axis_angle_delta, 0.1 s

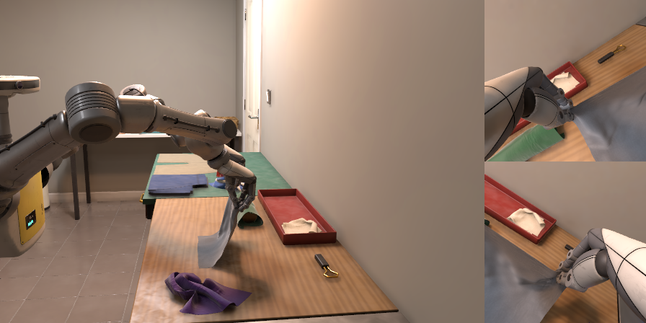R 727 -104 183, -1 14 -99, 100 6 -1, 0, tips 17 44 135, 24 53 135, 9 54 137, -12 51 131. L 729 103 183, -2 -14 -99, -100 8 1, 0, tips 18 -47 134, 27 -53 135, 9 -52 136, -11 -52 132. Base. Camera 577 -1319 571, 13 97 -21, 99 -13 1

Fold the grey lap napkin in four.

right position: 1.8 0.0 -0.2; rotation: 0.25 -0.97 0.02 0.3; gripper: 0.0; thumb: 0.4 3.3 -1.6; index: -0.4 -1.8 -0.8; middle: -0.3 -1.2 -0.7; ring: 0.0 0.0 0.0
left position: 1.8 0.1 -0.3; rotation: -0.32 -0.87 0.38 0.3; thumb: 0.4 -3.0 -1.6; index: -0.8 1.8 -0.9; middle: -0.3 1.1 -0.6; ring: 0.0 0.0 0.0
base: 0.0 0.0 0.0
